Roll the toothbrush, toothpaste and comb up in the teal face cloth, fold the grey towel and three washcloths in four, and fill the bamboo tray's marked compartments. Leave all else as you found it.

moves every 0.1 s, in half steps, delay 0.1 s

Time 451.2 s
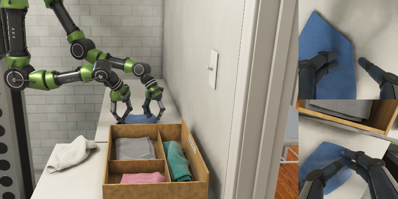C519 R471628561503600502409504459000t500492644i512504646m488504646e367581557 L508642602502600499580497441038t500528646i512472647m488473646e415567647

hold
hold
L497500500
L497502500
L497504500
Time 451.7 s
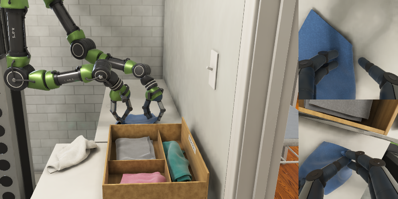C519 R471628561503600502409504459000t500492644i512504646m488504646e367581557 L508643602503600498581497441038t500528646i512472647m488473646e415567646

L499504501
L499504501
L499504501
L499504501
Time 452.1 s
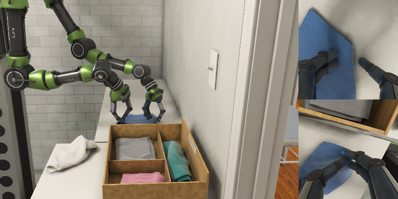C519 R471628561503600502409504459000t500492644i512504646m488504646e367581557 L508644602503600499581497441038t500528646i512472647m488473646e415566646

L499504501
L499504501
L497504500
L496504502
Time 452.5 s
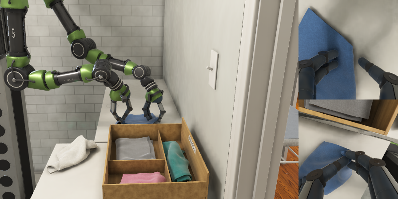C519 R471628561503600502409504459000t500492644i512504646m488504646e367581557 L508645602503600498581497441038t500528646i512472647m488473646e416566646

L496504502
L497506503m500499501
L499506501
L499498501m500498501
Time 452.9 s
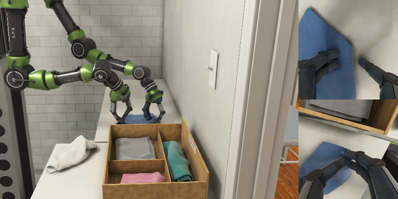C519 R471628561503600502409504459000t500492644i512504646m488504646e367581557 L508645602503600499581497441038t500528646i512473646m488473646e416566646

hold
hold
hold
hold
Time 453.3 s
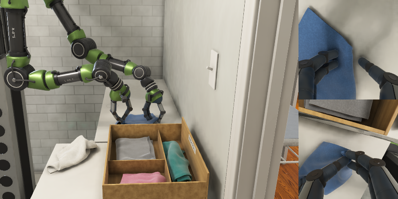C519 R471628561503600502409504459000t500492644i512504646m488504646e368581557 L508645602502600499581497441039t500528646i512473647m488473647e416566646

hold
Li500499500m500498500
L499502501503500506500
L500504500508500510500
L500502500508500510500
L497502500
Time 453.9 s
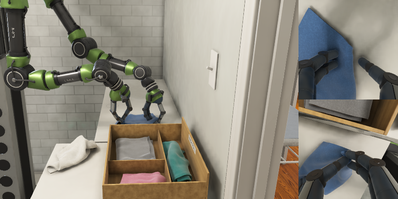C519 R471628561503600502409504459000t500492644i512504646m488504646e367581557 L508645602500600500581500441039t500528646i512473646m488473646e418565645

hold
L496500502
hold
hold
hold
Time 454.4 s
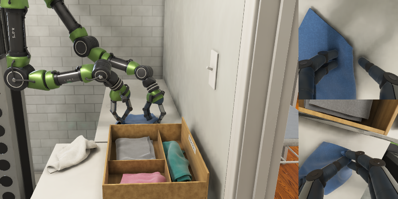C519 R471628561503600502409504459000t500492644i512504646m488504646e367581557 L508645602497600502581503441039t500528646i512472646m488472646e419563644

L499502501
L499504501
hold
L496504502t500501500m500499501
hold
Li500500501
hold
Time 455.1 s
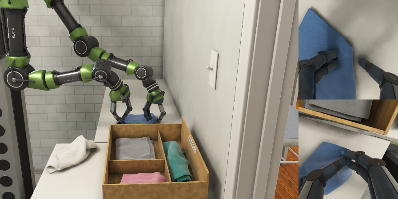C519 R471628561503600502409504459000t500492644i512504646m488504646e367581557 L508646602497600502581503441039t500528646i512472647m488472647e420563644

hold
Lt500495500i500505500m500505500
Li500506500
L494504503t500495500m500505500
L494504503500500500500t500495500i500506500m500505500
Lt500495500i500506500m500505500
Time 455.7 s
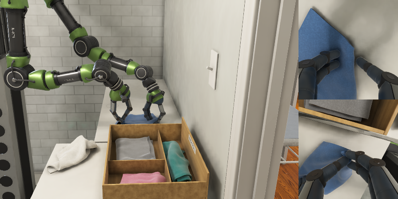C519 R471628561503600502409504459000t500492644i512504646m488504646e368581557 L508646602497600503581504441030t500523646i512477647m488476647e419563644

L497504503t500495500m500505500
L496504504t500495500i500506500m500505500
Lt500495500i500506500m500505500
L494504503t500495500m500505500
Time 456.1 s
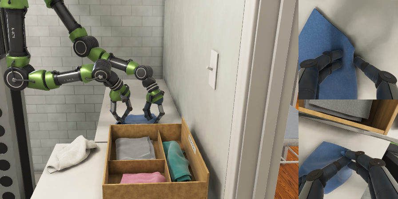C519 R471628561503600502409504459000t500492644i512504646m488504646e368581557 L508646602497600503581504441020t500518646i512481647m488480646e419563644

L494504503t500495500i500505500m500505500
Lt500495500i500505500m500505500
L496504502t500495500i500505500m500505500
L496504502t500494500i500505500m500505500
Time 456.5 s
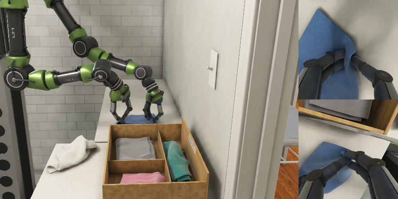C519 R471628561503600502409504459000t500492644i512504646m488504646e368581557 L507646603497600503581504441010t500513646i512486647m488485646e418564645

L496502502t500494500i500505500m500505500
Lt500494500i500506500m500505500
Lt500497499m500506500
Lt500496498i500503499m500502499
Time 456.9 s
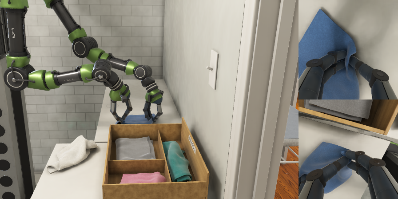C519 R471628561503600502409504459000t500492644i512504646m488504646e368581557 L507645603497600503581504441004t500509647i512489648m488488648e418564645

Lt500484492i500512495m500511495
Lt500473484i500521490m500520490
L499504501t500466477i500527485m500526486
Lt500467478i500527486
Lm500525487
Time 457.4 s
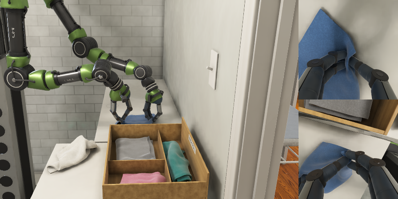C519 R471628561503600502409504459000t500492644i512504646m488504646e368581557 L507645603497600503581504441000t500507646i512490647m488490646e418564645

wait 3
R496492502 L496486502499502499500
R494484503500498500500 L493468505497502497500
R490476505 L490448508496502496500
R489470509500496500500 L489436509496504496500
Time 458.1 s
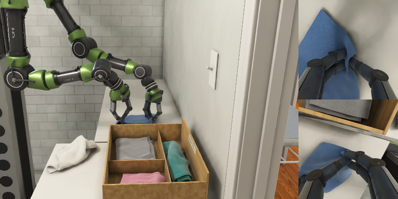C519 R471627561503600502409504459000t500492644i512504646m488504646e367581557 L506644603497600502580503441000t500507646i512490647m488490646e416566646

R485466513500496500500 L488430513496504496500
R485462516499494499500 L488428516497504497500
R484460523500494500500 L487426523
R483456531500492500500 L487424532500504500500
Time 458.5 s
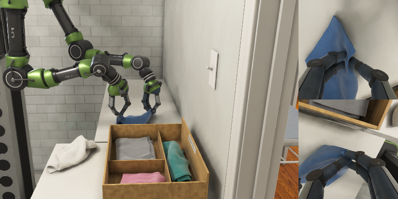C519 R469622562503600502410504456000t500492644i512504646m488504646e366581557 L505633605500600500579500439000t500507646i512490647m488490646e411570649

R481450545500490500500 L485422543
R479446553500490500500 L486420554
R476444568500488500500 L485422564500502500500
R475444575500486500500 L485424570500502500500
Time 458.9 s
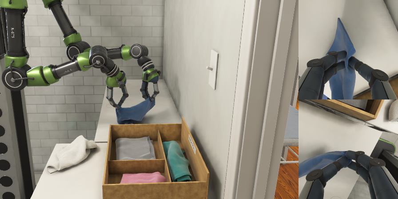C519 R466614569503600502413504452000t500492644i512504646m488504646e365581556 L502620612500600500578500438000t500507646i512489647m488490646e407572652

R474446582500484500500 L484430577501504501500
R474448585500482500500 L483434579
R473454583501482501500 L483442579501504501500
R473460583501482501500 L481450577
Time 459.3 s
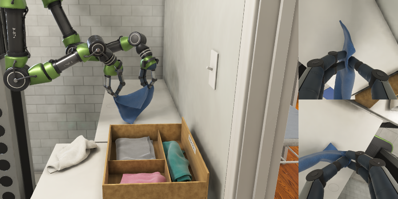C519 R462604584504600502418504443000t500492644i512504646m488504646e368581554 L500606626500600500577500436000t500507646i512489647m488490646e405574658

R471464582501482501500 L481456577499504501500
R471466582500480500500 L481460575
R471468582500480500500 L481464575500504500500
R473472581501480501500 L479468573
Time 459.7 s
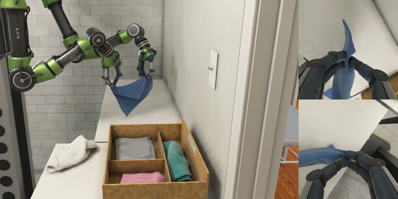C519 R458598596503600502424504435000t500492644i512504646m488504646e371582554 L497599637500600499576499435000t500507646i512489647m488490646e404575661

R474476579501480501500 L481472572501504501500
R474478576501480501500 L481476569
R475482572501480501500 L483480563500504500500
R476484568500482500500 L483484560
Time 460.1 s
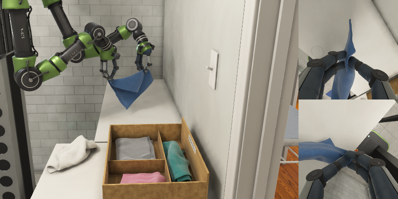C519 R453594610502600502432503427000t500492644i512504646m488504646e376582557 L494594650500600499575500434000t500507646i512489647m488490646e402575665

R477486561500484500500 L484486553500504500500
R481488553500486500500 L485490546
R488494535501490501500 L490494529
L495496514
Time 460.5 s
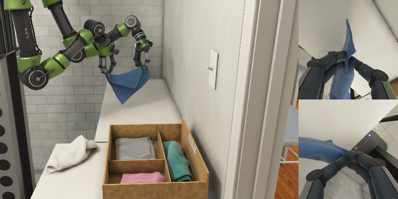C519 R450592621502600502440503420000t500492644i512504646m488503646e380582560 L491592659500600499574499432000t500507646i512489647m488490646e401576668

hold
hold
hold
hold
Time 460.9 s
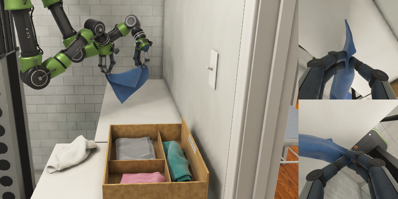C519 R449591623502600503441503419000t500492644i512504646m488503646e381581561 L491592661500600499573500432000t500507646i512489647m488490646e401576669

R497498500 L497500500
hold
hold
hold
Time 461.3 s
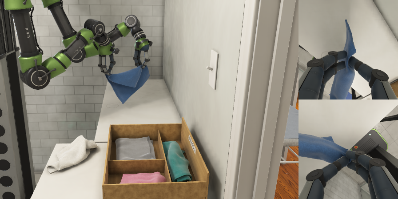C519 R449591623502600503441503419000t500492644i512504646m488503646e381581561 L491592661500600499573500432000t500507646i512489647m488490646e401576669

hold
hold
hold
hold
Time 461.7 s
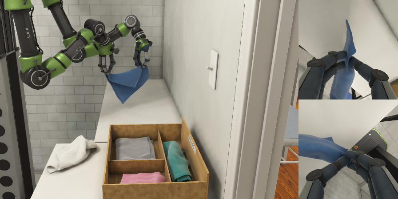C519 R449591623502600503441503419000t500492644i512504646m488503646e381581561 L491592661500600499573500432000t500507646i512489647m488490646e401576669

hold
hold
hold
hold
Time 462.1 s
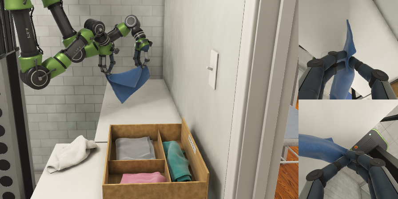C519 R449591623502600503441503419000t500492644i512504646m488503646e381581561 L491592661500600499573500432000t500507646i512489647m488490646e401576669

hold
hold
hold
hold
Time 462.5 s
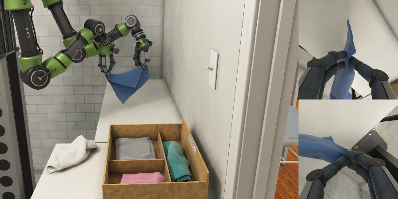C519 R449591623502600503441503419000t500492644i512504646m488503646e381581561 L491592661500600499573500432000t500507646i512489647m488490646e401576669

hold
hold
R497498500 L497498500
R493498510501496499500 L498498509
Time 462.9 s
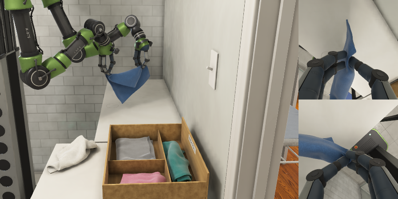C519 R449591623502600503441503419000t500492644i512504646m488503646e381581561 L491592661500600499573500432000t500507646i512489647m488490646e401576669

R488500525501494499500 L497498519
R485500538501492499500 L497498527503502500500
R484500545500492500500 L497498530503504500500
R481500548500490500500 L499498528500506500500
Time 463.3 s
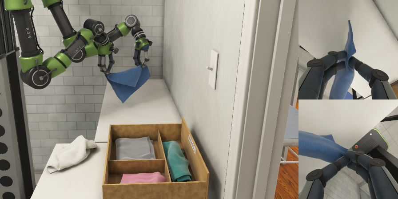C519 R448591628502600503444504417000t500492644i512504646m488503646e382581562 L491592665500600500573500432000t500507646i512489647m488490646e401576669

R483500549500488500500 L498498526500506500500
R481504550501488499500 L500500521500508500500
R480508552501488499500 L501506517501510499500
R481522550501488499500 L503520511500514500500
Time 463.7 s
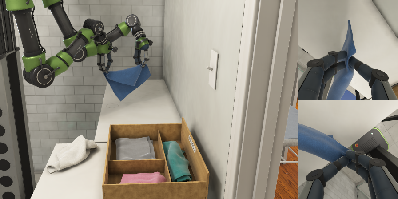C519 R445592636502600503450504414000t500493644i512504646m488503646e384581565 L491592669500600500570500429000t500507646i512489647m488490646e402575671

R484534542500488500500 L507534504500514500500
R498538511500496500500 L515538484
R513534477500504500500 L522534464500500500500
R526530448501510501500 L528528445500496500500
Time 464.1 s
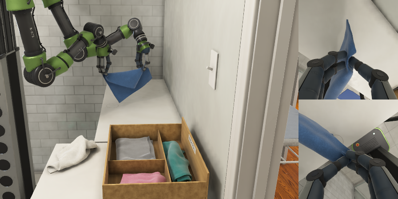C519 R443597642502600503454504411000t500493644i512504646m488503646e384581566 L493598669500600500565500424000t500507646i512489647m488490646e402575672

R531528433503512500500 L531526436501492499500
R532528432501514499500 L532528432501492499500
R531530433499514499500 L531528433501492499500
R528534439499514499500 L530532438499490499500
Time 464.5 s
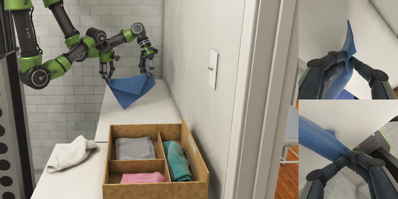C519 R449603632502600504447504415000t500493644i512504646m488503646e381581561 L499603659499600501569501427000t500507646i512489647m488490646e404574668

R527540443500514500500 L527538443499488499500
R526546448500516500500 L524546446499486499500
R524550449500516500500 L523550448501486499500
R523552451499516499500 L523552451501484499500
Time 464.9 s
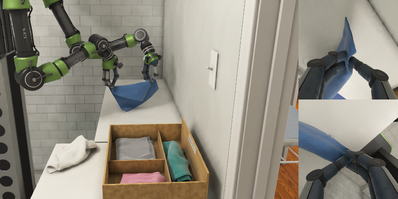C519 R454610622502600503440504420000t500493644i512504646m488503646e377582557 L504610649499600500574501432000t500507646i512489647m488490646e407573665

R522554452499516499500 L523552454500484497500
R522552455500516497500 L522550455499484499500
R519550458500516500500 L519550458499486499500
R518550459500516500500 L518550459500486500500
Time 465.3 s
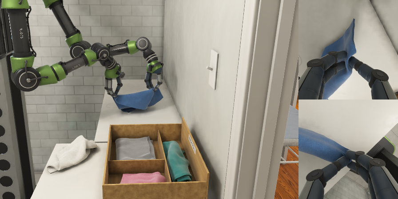C519 R458619614503600503433504426000t500493644i512504646m488503646e373582555 L508619641499600500580501440000t500507646i512489647m488490646e409572662

R518548462500516500500 L517548464501488499500
R517546467499514499500 L517546467500490497500
R514544470499514499500 L514544470500490497500
R511542473499512499500 L511542473499490499500
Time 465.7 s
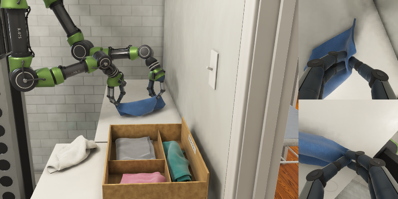C519 R462627608503600503426504432000t500493644i512504646m488504646e371582554 L511628635499600501584501445000t500507645i512489647m488490646e411571659

R510540474501512499500 L510538474500492500500
R509536478501510499500 L509534478500494500500
R509532481500510500500 L508530483500494500500
R505520488 L505518488
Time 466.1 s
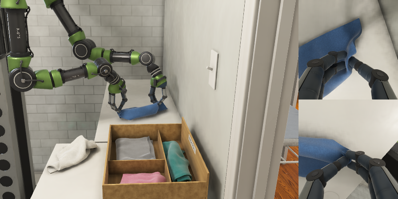C519 R464634603503600503422504438000t500493644i512504646m488504646e370581554 L514635630499600501586501449000t500507645i512489647m488490646e414569657

R501510496499504499500 L503508494
R499500499 L499502499
R497498500 L497500500500500497500
hold
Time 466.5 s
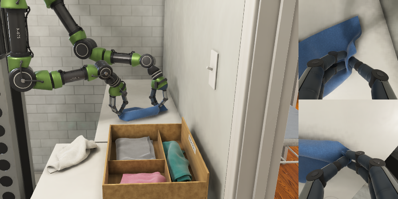C519 R464636602503600502421504439000t500493644i512504646m488504646e370581554 L514636629499600500587501450000t500507645i512489647m488490646e416568656

L497498500
hold
Lt500472482i500524488m500522490
Lt500488492i500511494m500509495
Lt500508499i500495499m500494500
Lt500515500i500490500m500489501
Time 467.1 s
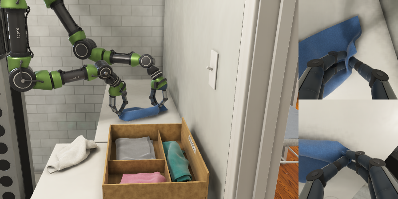C519 R464636602503600502421504439000t500493644i512504646m488504646e370581554 L514637629500600500587500450001t500507645i512489647m488490646e415568656

Lt500516501i500488501m500488501
Lt500511501m500492501
Lt500503500i500497500m500497500
Lt500499500
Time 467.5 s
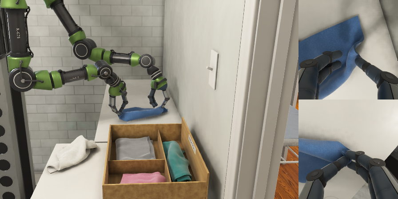C519 R464636602503600502421504439000t500493644i512504646m488504646e370581554 L514636629500600500587500450027t500523645i512479647m488479647e415568656

Lm500501500
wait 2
R498500496500502500500 L493478505499502501500t500502500i500498500m500498500
R498500493 L486460509499504501500
R499500489501504501500 L475450515499508501500
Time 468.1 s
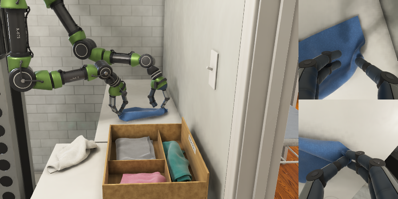C519 R464636602503600502420504440000t500493644i512504646m488504646e370581554 L514636629500600500587500450027t500522645i512478647m488479647e415569656

R499500486501504501500 L461454522500510500500
R498498485 L439462528499514499500
R498498485499504501500 L421472531499516499500
R498498485 L405482530499516499500
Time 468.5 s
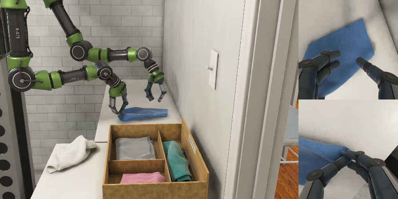C519 R465637600503600503419504441000t500493644i512504646m488504646e369581554 L508628633500600500584500445030t500524645i512477647m488477647e408572659

R498500485 L402490527499516499500
R498500485499502499500 L402502522499518499500
R498500487 L406512517499518499500
R498498487500502500500 L411522514500516500500
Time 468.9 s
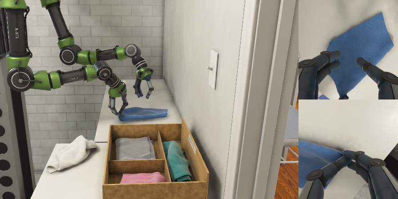C519 R464636597502600502418503442000t500493644i512504646m488504646e369581554 L492626637502600499578498437030t500524645i512477647m488477647e393578663

R498498490500502500500 L420528511499514499500
R498500490 L428530508500512500500
R498500493500502500500 L439530504499510501500
L460520502
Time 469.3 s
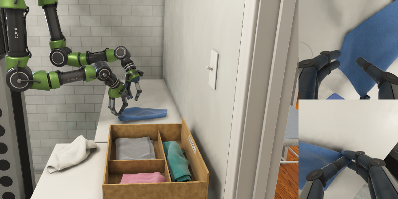C519 R464636595503600502418503443000t500493644i512504646m488504646e368581553 L478630639502600498572497431030t500524645i512477647m488477647e379581665

L479510500500504500500
hold
hold
hold
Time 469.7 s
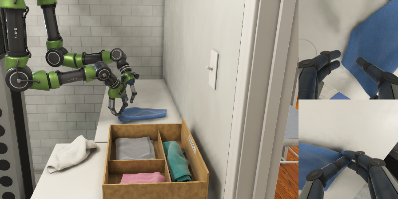C519 R464636595502600502417503444000t500493644i512504646m488504646e368581553 L473633639502600498570497428030t500524645i512477647m488477647e375581666

L496512499497508497500t500499500i500501500m500501500
L491524498496516496500t500496499i500503499m500503499
L489536498493520496500t500499500i500501500m500501500
L490540496493520496500i500501500
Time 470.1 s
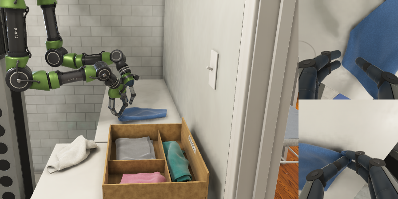C519 R464636595502600502417503444000t500493644i512504646m488504646e368581553 L473636639503600496566495425027t500522645i512478646m488478646e374582666

L493540499496516496500
L496536499496512496500
L496524499
hold
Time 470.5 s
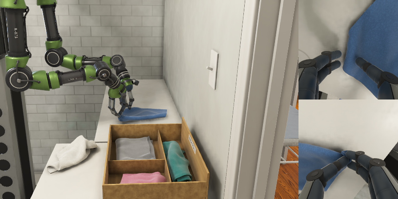C519 R464636595502600502417503444000t500493644i512504646m488504646e368581553 L472642639505600493558491419028t500523645i512478647m488478647e373582666

L497502500
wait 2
L500500500
L500502500
L500504500
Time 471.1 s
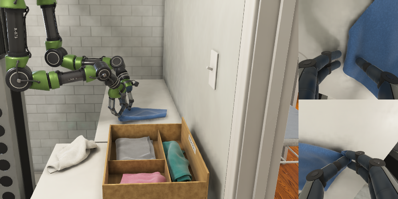C519 R464636595502600502417503444000t500493644i512504646m488504646e368581553 L472643639505600492558491419028t500523645i512478647m488478647e373582666

L499504499
L497504500
L497504500
L497504500
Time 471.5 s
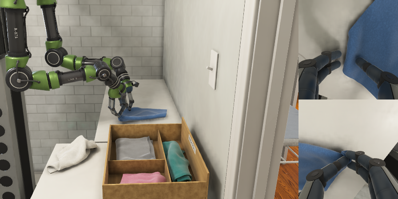C519 R465636595502600502417503444000t500493644i512504646m488504646e368581553 L472644638505600492558491419028t500523645i512478647m488478647e373582666

L497506500
hold
L499506499
hold
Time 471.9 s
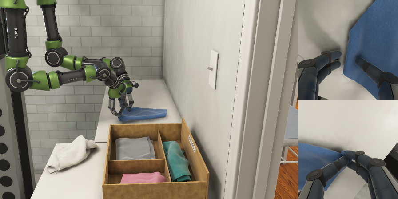C519 R464636595502600502417503444000t500493644i512504646m488504646e368581553 L472645639505600492558491419028t500523645i512478647m488478647e373582666

L499506499
L497498500m500501500
hold
hold
